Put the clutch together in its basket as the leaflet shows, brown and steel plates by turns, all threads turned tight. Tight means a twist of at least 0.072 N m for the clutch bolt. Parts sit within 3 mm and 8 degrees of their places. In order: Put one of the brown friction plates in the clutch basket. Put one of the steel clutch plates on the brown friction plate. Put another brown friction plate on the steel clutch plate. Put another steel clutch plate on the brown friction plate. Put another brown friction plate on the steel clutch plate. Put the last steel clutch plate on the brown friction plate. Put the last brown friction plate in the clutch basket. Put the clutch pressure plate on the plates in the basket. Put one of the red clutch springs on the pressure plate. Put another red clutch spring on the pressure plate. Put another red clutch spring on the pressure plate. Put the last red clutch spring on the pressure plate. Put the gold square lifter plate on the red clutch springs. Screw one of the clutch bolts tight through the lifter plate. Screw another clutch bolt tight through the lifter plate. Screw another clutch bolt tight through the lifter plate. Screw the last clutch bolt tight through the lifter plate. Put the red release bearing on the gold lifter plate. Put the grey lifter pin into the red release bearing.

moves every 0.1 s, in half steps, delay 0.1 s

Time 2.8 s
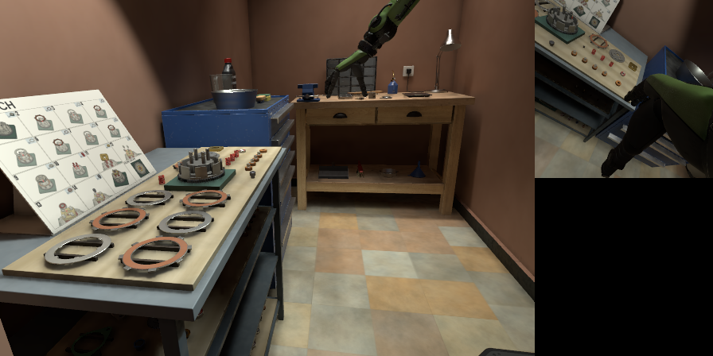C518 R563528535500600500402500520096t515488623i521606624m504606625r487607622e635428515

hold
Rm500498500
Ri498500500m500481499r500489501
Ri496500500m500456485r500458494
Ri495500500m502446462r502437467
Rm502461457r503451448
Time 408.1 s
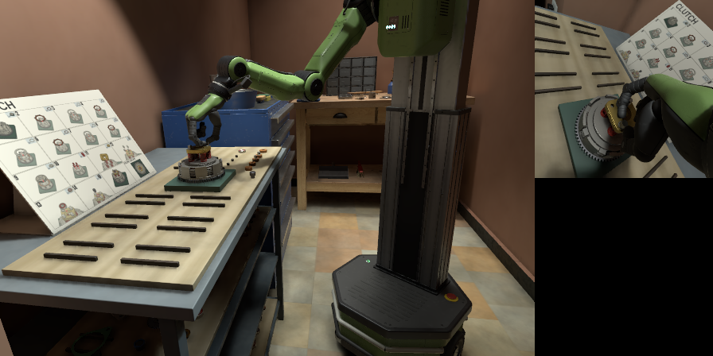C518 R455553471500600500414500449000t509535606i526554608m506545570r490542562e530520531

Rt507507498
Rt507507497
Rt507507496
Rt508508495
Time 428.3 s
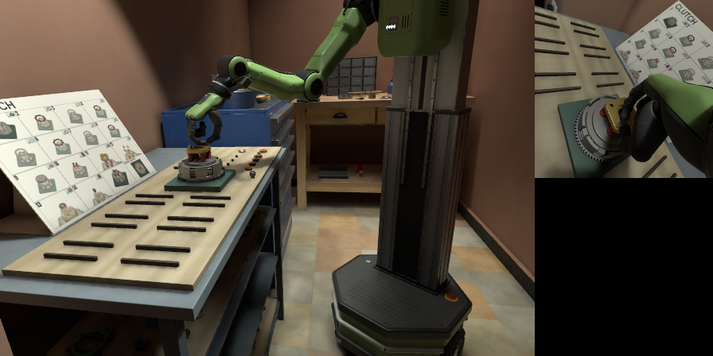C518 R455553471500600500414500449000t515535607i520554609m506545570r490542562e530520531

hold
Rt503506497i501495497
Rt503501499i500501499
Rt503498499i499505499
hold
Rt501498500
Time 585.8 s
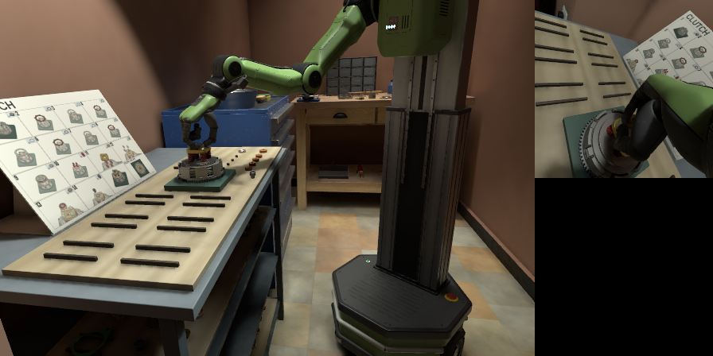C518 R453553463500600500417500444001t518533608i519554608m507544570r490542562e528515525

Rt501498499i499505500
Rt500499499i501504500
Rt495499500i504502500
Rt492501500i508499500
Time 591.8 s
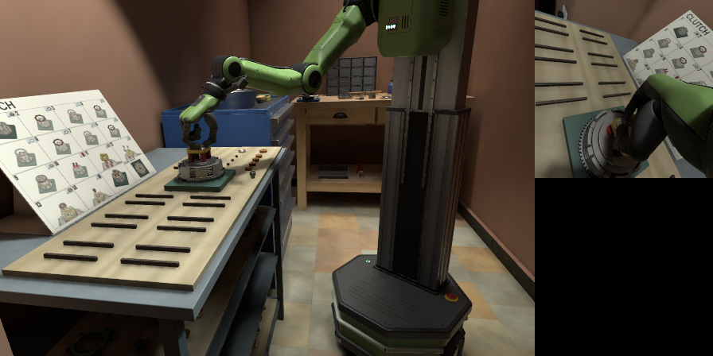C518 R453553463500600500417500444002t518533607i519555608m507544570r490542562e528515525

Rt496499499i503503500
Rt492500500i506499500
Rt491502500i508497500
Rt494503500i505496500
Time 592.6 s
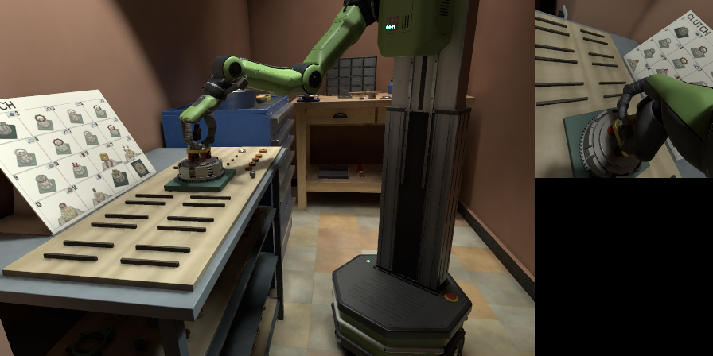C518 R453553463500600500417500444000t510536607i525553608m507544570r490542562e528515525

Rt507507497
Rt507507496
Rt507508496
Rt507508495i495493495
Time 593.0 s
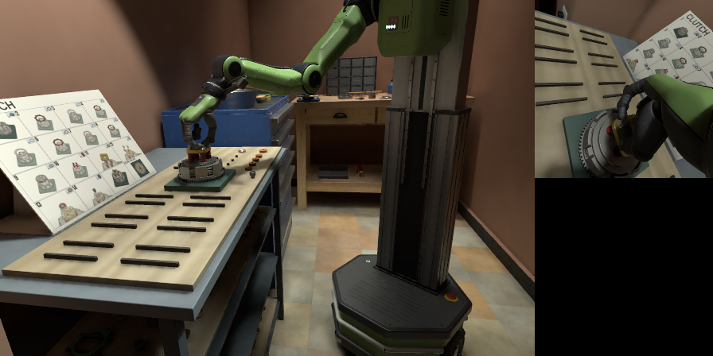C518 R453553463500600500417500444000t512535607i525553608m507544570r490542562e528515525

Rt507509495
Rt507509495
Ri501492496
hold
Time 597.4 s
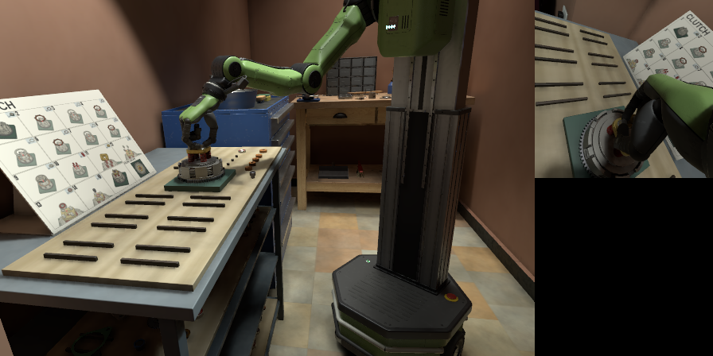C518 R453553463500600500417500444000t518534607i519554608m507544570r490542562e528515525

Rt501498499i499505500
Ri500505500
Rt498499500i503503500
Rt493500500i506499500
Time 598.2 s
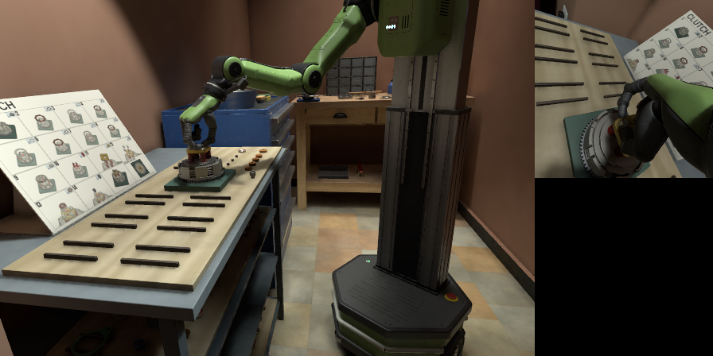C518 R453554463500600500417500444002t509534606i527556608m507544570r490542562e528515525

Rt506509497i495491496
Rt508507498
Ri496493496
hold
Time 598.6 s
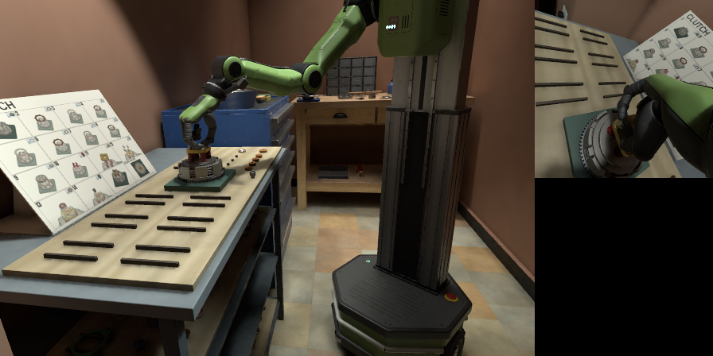C518 R453553463500600500417500444000t511536607i525553608m507544570r490542562e528515525

Rt507507496i496493495
hold
Rt507508496i496493495
hold
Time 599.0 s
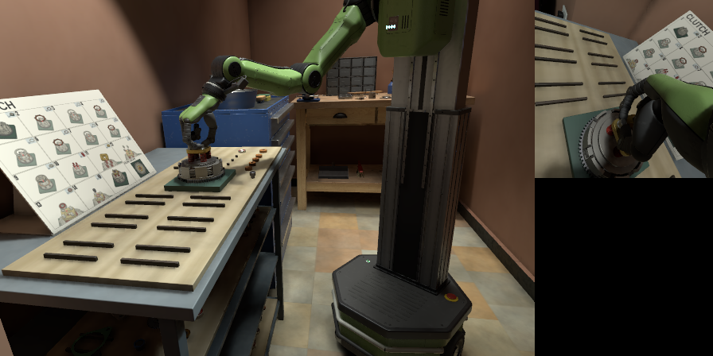C518 R453553463500600500417500444000t514534607i523554609m507544570r490542562e528515525

Rt506509495
hold
Rt502500499i498501499
Rt502499499i498504499
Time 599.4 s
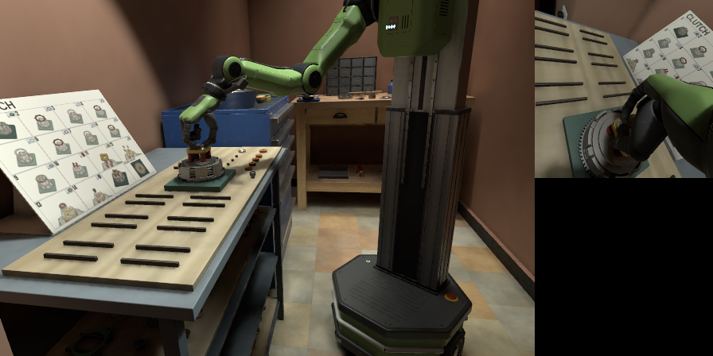C518 R453553463500600500417500444000t517534607i520554608m507544570r490542562e528515525

Rt502498500i498505500
Rt499498500i501503500
Rt495500500i505501500
Rt491501500i508498500
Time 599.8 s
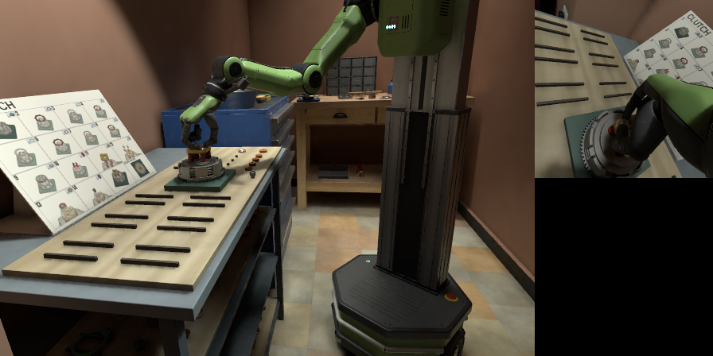C518 R453554462500600500417500444005t518532607i519559608m507544570r490542562e528515525

Rt491502500i507497500
Rt495503500i503496500
Rt501506498i498493498
Rt506509497i495491496
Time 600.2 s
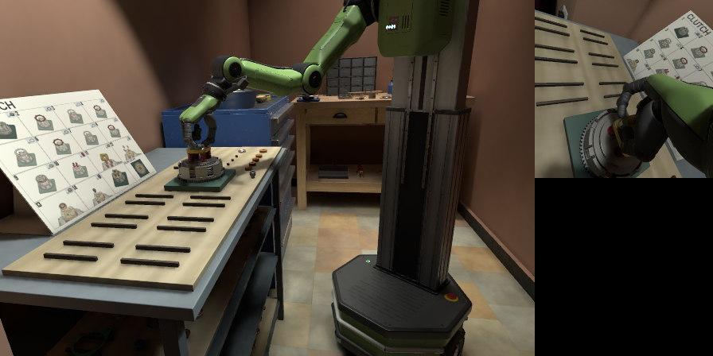C518 R453554463500600500417500444000t509534607i527555608m507544570r490542562e528515525

Rt507509497i495491496
Rt508507498i496493497
Rt507507497i495493496
Rt507507496
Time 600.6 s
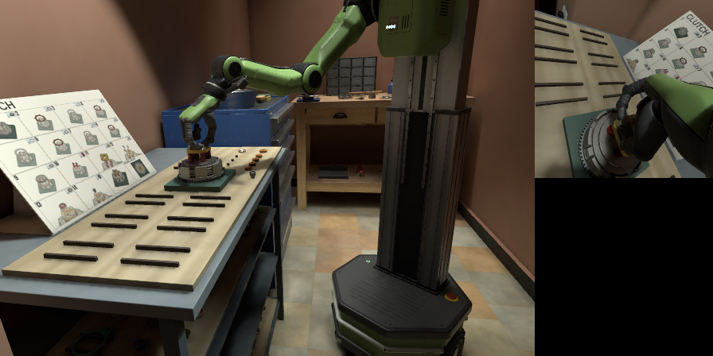C518 R453553463500600500417500444000t511535608i526552608m507544570r490542562e528515525

Rt507508495
Rt506509495i498493495
Rt506509495
Rt505510495
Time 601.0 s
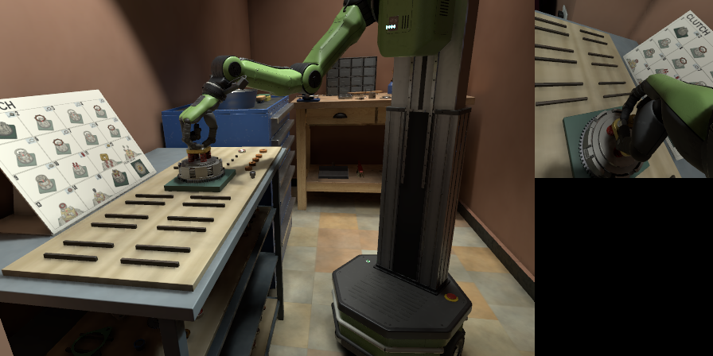C518 R453553463500600500417500444001t516533608i520554609m507544570r490542562e528515525

Rt505510495
hold
Rt502500499i500503500
Rt502499499i499505500
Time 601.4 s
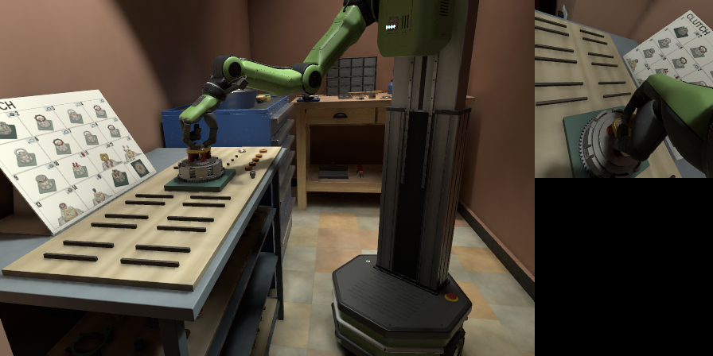C518 R453553463500600500417500444001t518533608i519554608m507544570r490542562e528515525

Rt500498499i500505500
Rt496499499i503502500
Rt492501500i507499500
Rt491502500i508497500
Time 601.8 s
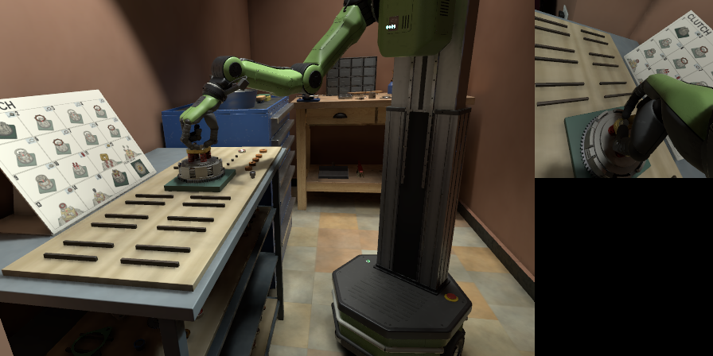C518 R453554462500600500417500444005t516532606i521559608m507544570r490542562e528515525

Rt493503500i504496500
R500500500t499505499i500495499
Rt504508498i496492497
Rt507509497i495491496
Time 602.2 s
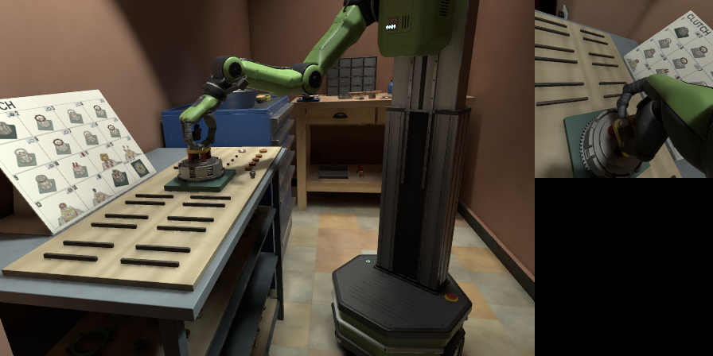C518 R453554463500600500417500444000t509535606i526554608m507544570r490542562e528515525

Rt507507497
Rt507507497
Rt507507496
Rt507508496i496493495
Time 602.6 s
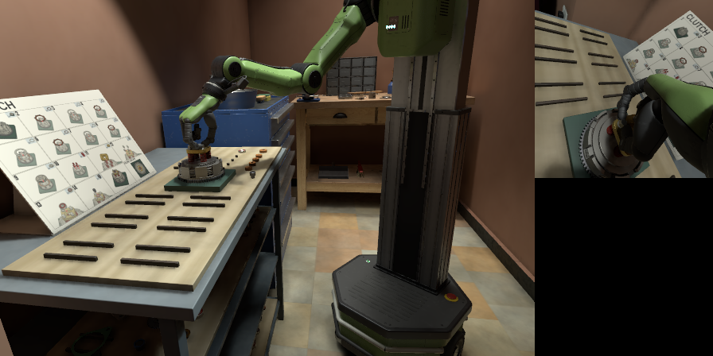C518 R453553463500600500417500444000t512535608i525553609m507544570r490542562e528515525

hold
Rt507509495i496493495
hold
Rt506509495
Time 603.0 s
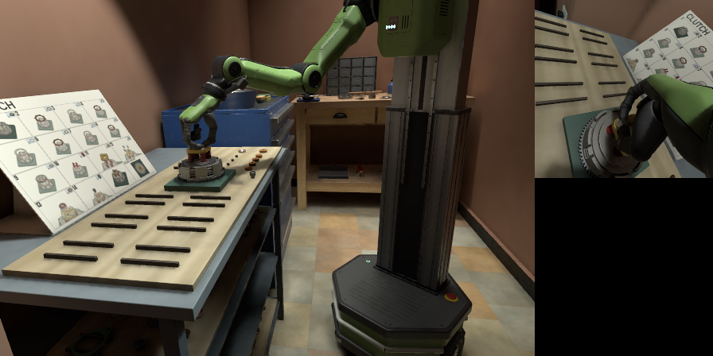C518 R453553463500600500417500444000t516534608i522554609m507544570r490542562e528515525

hold
Rt502500499i498501500
Rt502499498i498504499
Rt501498499i498505500
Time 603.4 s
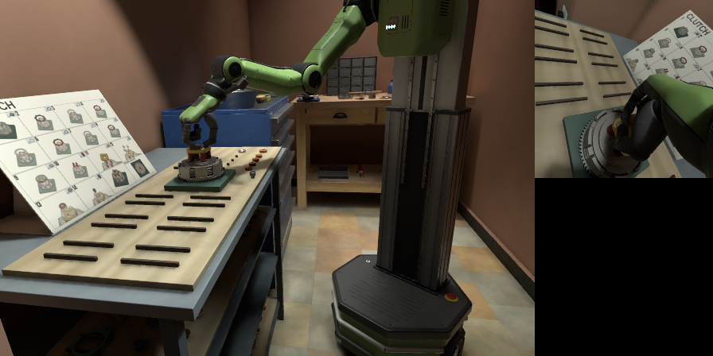C518 R453554463500600500417500444002t518533607i519555608m507544570r490542562e528515525

Rt498499499i501504500
Rt494500500i506501500
Rt491502500i508498500
Rt492502500i507496500
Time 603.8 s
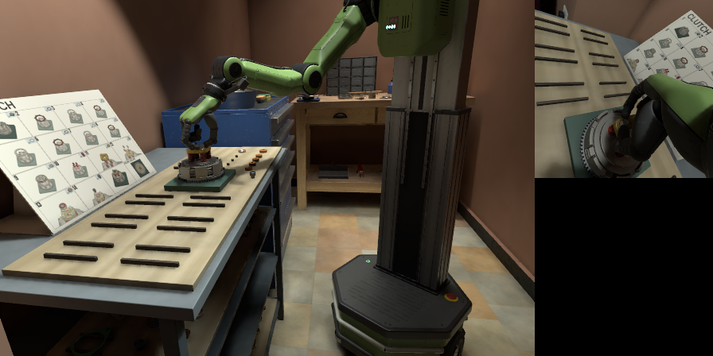C518 R453554463500600500417500444005t515532606i523559608m507544570r490542562e528515525

Rt496503499i502495499
Rt502506499i497493498
Rt506509498i495491496
Rt507507499
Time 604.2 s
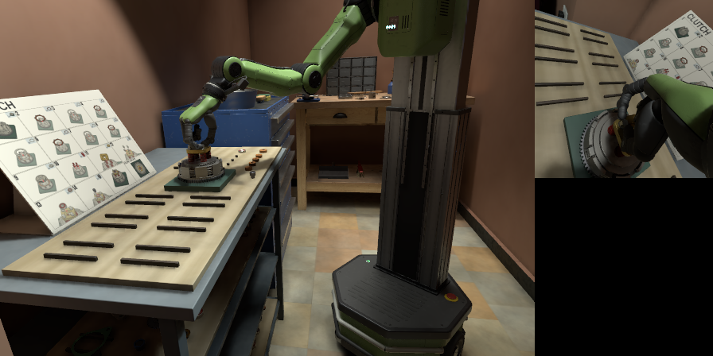C518 R453554463500600500417500444000t510536606i525553607m507544570r490542562e528515525

Rt507506498i496493496
hold
Rt506507496
Rt507507496
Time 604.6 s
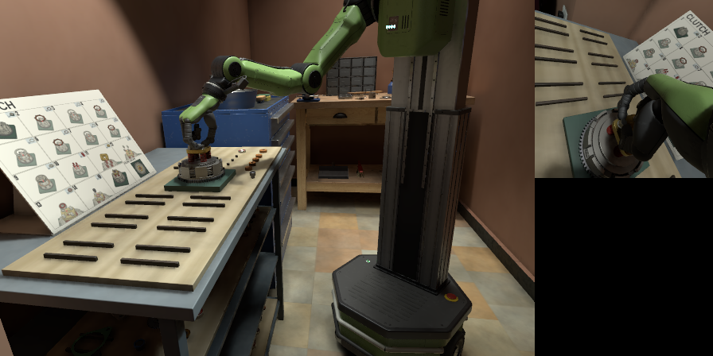C518 R453553463500600500417500444000t512536607i525553609m507544570r490542562e528515525

Ri496493495
Rt507508496
hold
Rt505509495
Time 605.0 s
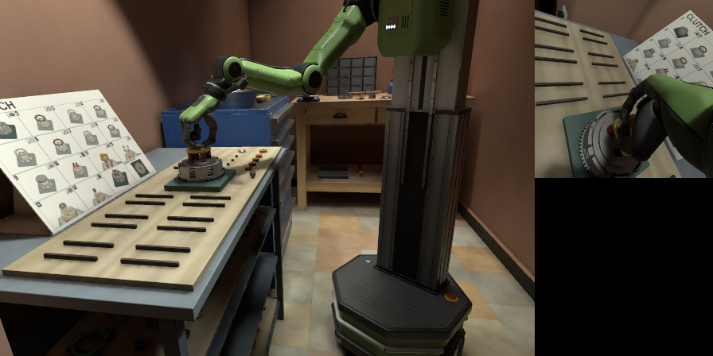C518 R453554463500600500417500444000t516534607i521554609m507544570r490542562e528515525

Rt502500499i498500499
Rt502499499i498503499
Rt502498499i498505499
Rt500498499i500504500
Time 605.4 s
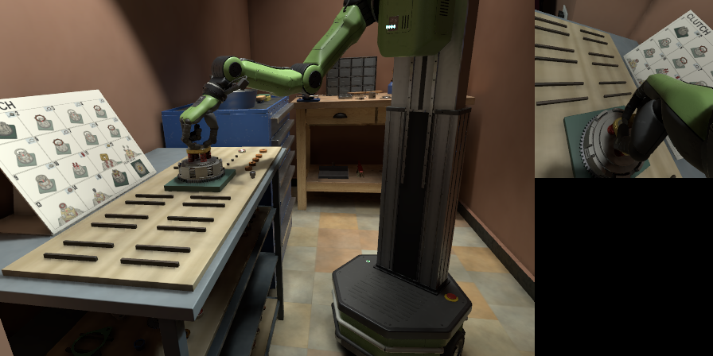C518 R453554463500600500417500444002t518533607i519557608m507544570r490542562e528515525

Rt496499500i504501500
Rt492501500i508498500
Rt491502500i508497500
R500500500t494503500i504496500
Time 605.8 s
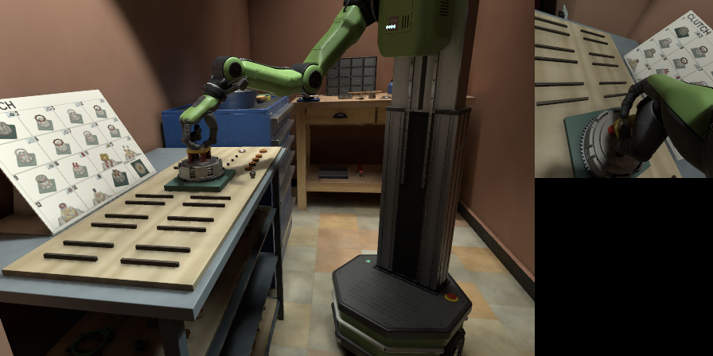C518 R453554463500600500417500444004t512532606i525558608m507544570r490542562e528515525

Rt500505499i499494499
Rt505508498i495491497
Rt507509497i495491496
Rt508507498
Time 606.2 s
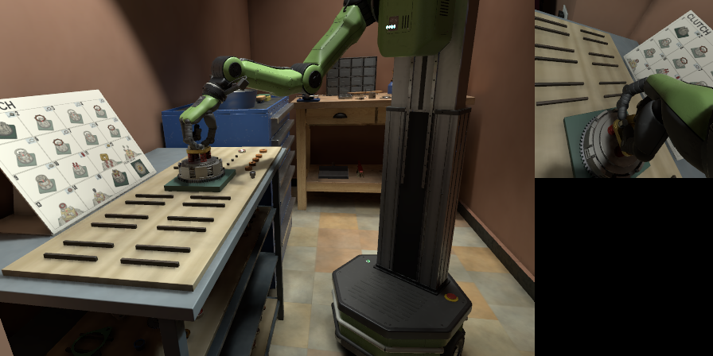C518 R453554463500600500417500444000t510535607i525553608m507544570r490542562e528515525

hold
Rt507507496i495493495
Rt507508496
hold
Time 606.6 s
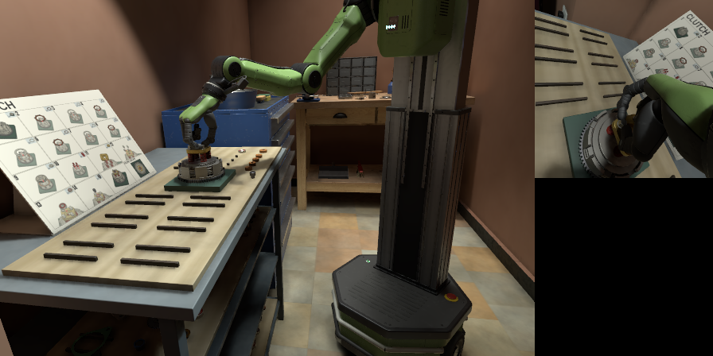C518 R453553463500600500417500444000t513534608i523554609m507544570r490542562e528515525

Rt506509495i497492495
Rt506509495
Ri500492495
Rt504510495
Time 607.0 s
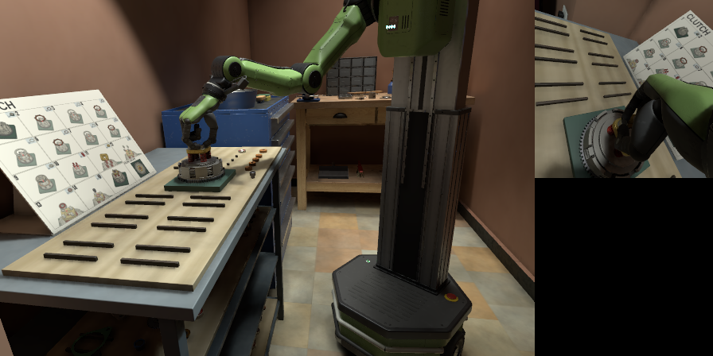C518 R453554463500600500417500444001t518534607i519554608m507544570r490542562e528515525

Rt501500499i500502499
Rt501499499i499505500
Rt501498499
Rt498499500i503503500
Rt493500500i506500500
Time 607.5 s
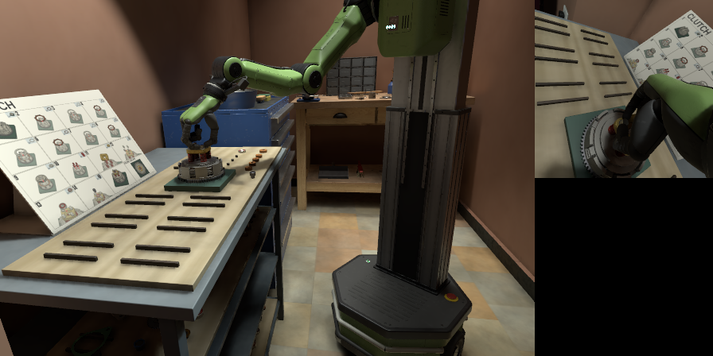C518 R453554463500600500417500444004t519532606i518558608m507544570r490542562e528515525

Rt491502500i509497500
Rt492502500i505496500
Rt498504500i501495499
Rt503507498i496492497
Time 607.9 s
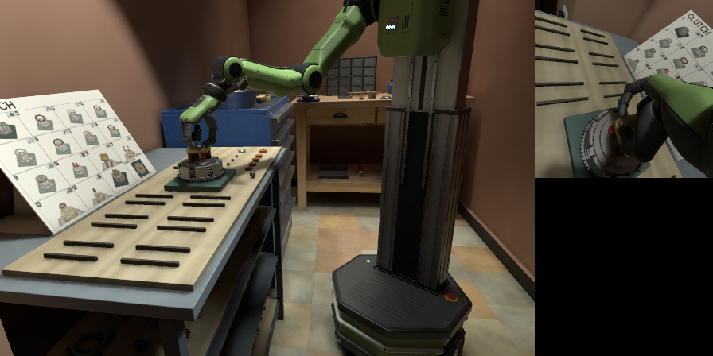C518 R453554463500600500417500444002t510533606i527556608m507544570r490542562e528515525

Rt506510497i495491496
Rt507507498
Rt507507497
hold
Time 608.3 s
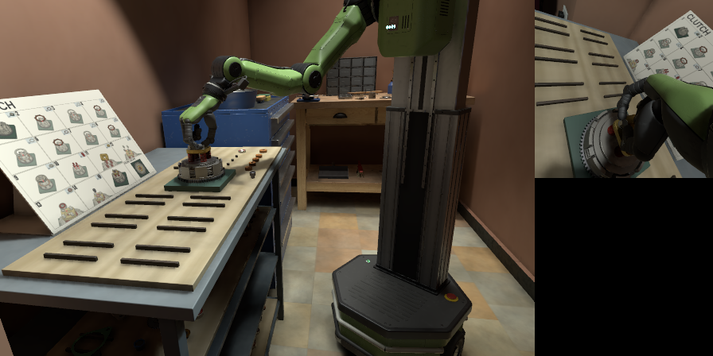C518 R453554463500600500417500444000t510535607i525553608m507544570r490542562e528515525

hold
Rt506508496
hold
Ri496493495
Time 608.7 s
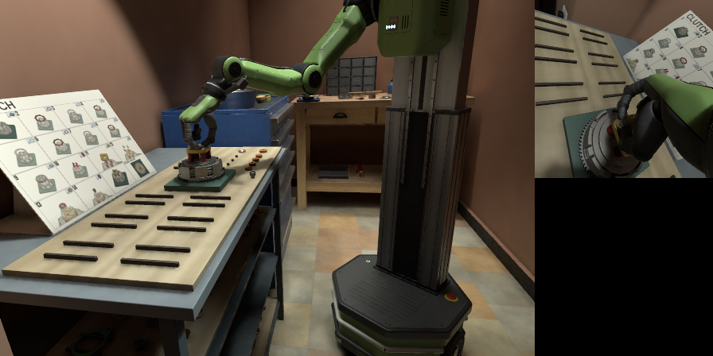C518 R453554463500600500417500444000t512535608i525553609m507544570r490542562e528515525

hold
hold
Rt503509495
Rt500505497i500497497
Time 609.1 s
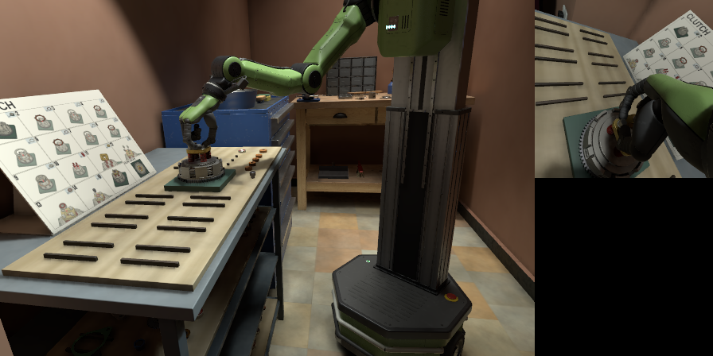C518 R453554463500600500417500444000t514534608i523554609m507544570r490542562e528515525

Rt497500498i502502499
Rt497499499i502504500
Rt499498499i500504500
Rt503498500i497503500
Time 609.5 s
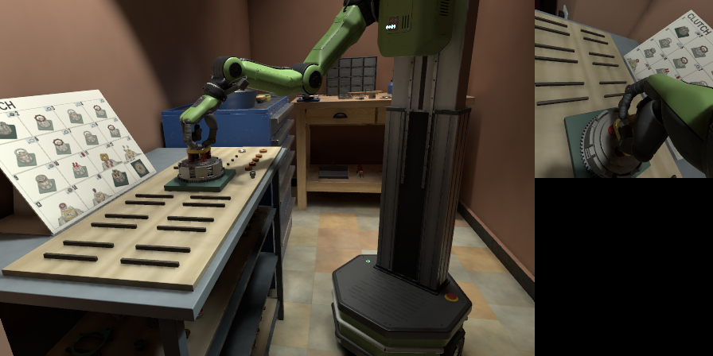C518 R453554463500600500417500444001t512534606i525556608m507544570r490542562e528515525

Rt505499500i495502500
Rt505499500i495502500
Rt499500500i500501500m500500501
Rt501500500i498503500m499499504r500499503
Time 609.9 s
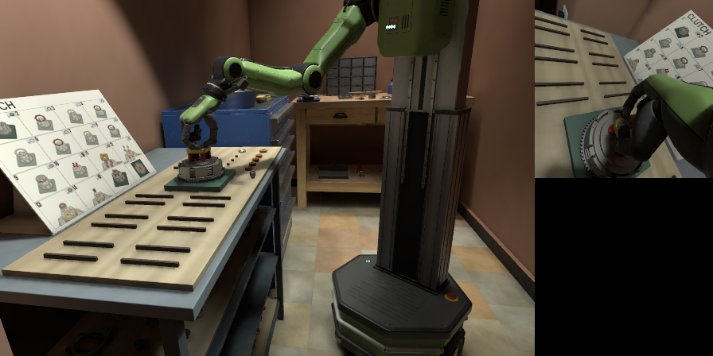C518 R453554463500600500417500444005t516532606i520559608m507544570r490542562e528515525

Rr500499504
Rt502503500i498496500
Rt501502500m500500501
Rt501500500i500495500
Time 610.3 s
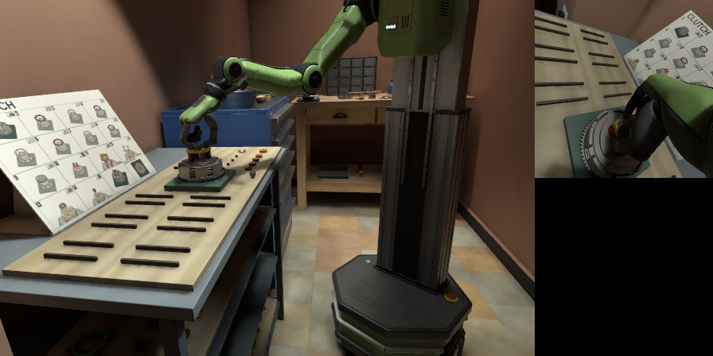C518 R453554463500600500417500444004t517532607i518559608m506543574r490541565e528515525

Ri501495500
Ri501495500
Rt500502499i500499499
Rt501505498i501497497m500500499r500500499
Rt501508496i501495495m500500497r500500497
Rt501505498i501495497
